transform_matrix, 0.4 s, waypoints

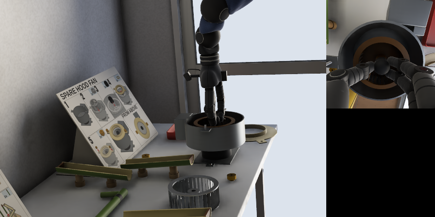R 726 -277 928, -1 -1 -100, 22 -97 0, 23, tips 0 -23 175, 15 24 178, -15 21 177. Base. Camera 38 1237 1412, 48 -84 -26, -87 -48 -9
matrix: 0.975 0.223 -0.006 0.726 0.223 -0.975 -0.006 -0.277 -0.007 0.005 -1.000 0.928; gripper: 0.023; thumb: 0.000 -0.023 0.175; index: 0.015 0.024 0.178; middle: -0.015 0.021 0.177
base: 0.000 0.000 0.000

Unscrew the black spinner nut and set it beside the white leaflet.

matrix: 0.723 0.691 -0.005 0.726 0.691 -0.723 -0.006 -0.277 -0.008 0.001 -1.000 0.930; gripper: 0.008; thumb: 0.000 -0.003 0.167; index: 0.015 0.007 0.172; middle: -0.015 0.008 0.172
